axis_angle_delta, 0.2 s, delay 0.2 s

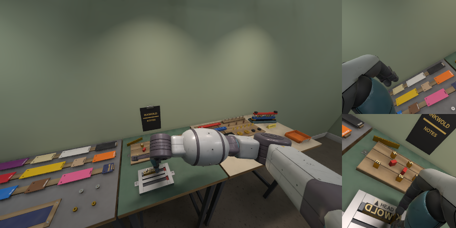R 610 -103 53, -10 2 -99, 98 -18 -11, 3, tips 22 42 153, 24 76 155, 9 54 88. L 561 378 478, 0 0 -100, -100 0 0, 119, tips 22 14 152, 30 -130 154, 6 -130 154. Camera 211 -32 596, 82 -31 -48, -35 -94 0

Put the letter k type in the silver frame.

right position: 0.3 0.0 -0.6; rotation: 0.40 -0.92 0.00 0.7; gripper: 0.0; thumb: 0.0 0.2 0.0; index: 0.0 -0.2 0.0; middle: 0.0 0.0 0.0
left position: 0.0 0.0 0.0
